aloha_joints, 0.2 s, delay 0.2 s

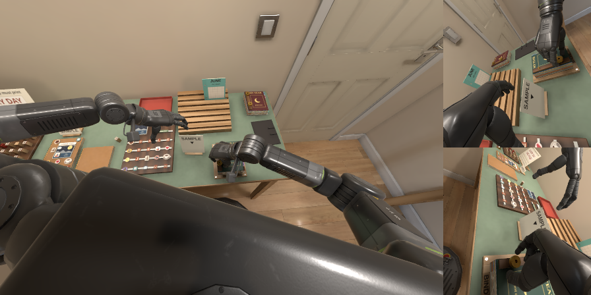R joints 43 18 -80 110 43 -61 6, 279 98 78, 0 -1 -100, 19 98 -1, 21, tips 15 22 124, 15 72 125, 6 43 72, -10 40 63, -21 39 57. L joints 95 94 -121 128 79 -34 -10, 307 315 162, 0 0 -100, -73 68 0, 96, tips 15 23 117, 21 -117 118, 4 -118 119, -13 -118 115, -28 -115 94. Torso joints 396. Base. Head 17 62. Camera 52 21 669, 45 14 -88, 29 -96 0
[1.654, 1.642, -2.107, 2.239, 1.379, -0.585, -0.169, 1.00, 0.015, 0.023, 0.117, 0.021, -0.117, 0.118, 0.004, -0.118, 0.119, -0.013, -0.118, 0.115, -0.028, -0.115, 0.094, 0.754, 0.317, -1.397, 1.911, 0.742, -1.066, 0.107, 0.22, 0.015, 0.022, 0.124, 0.015, 0.072, 0.125, 0.006, 0.043, 0.072, -0.010, 0.040, 0.063, -0.021, 0.039, 0.057, 0.396, 0.000, 0.000, 0.000, 0.295, 1.080]

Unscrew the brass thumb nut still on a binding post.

[1.655, 1.642, -2.105, 2.240, 1.381, -0.587, -0.169, 1.00, 0.015, 0.023, 0.117, 0.021, -0.117, 0.117, 0.004, -0.118, 0.118, -0.013, -0.118, 0.115, -0.028, -0.115, 0.094, 0.485, 0.166, -1.339, 1.995, 0.011, -1.518, 0.914, 0.21, 0.015, 0.024, 0.124, 0.015, 0.070, 0.125, 0.006, 0.043, 0.075, -0.010, 0.040, 0.065, -0.021, 0.039, 0.059, 0.396, 0.000, 0.000, 0.000, 0.295, 1.080]
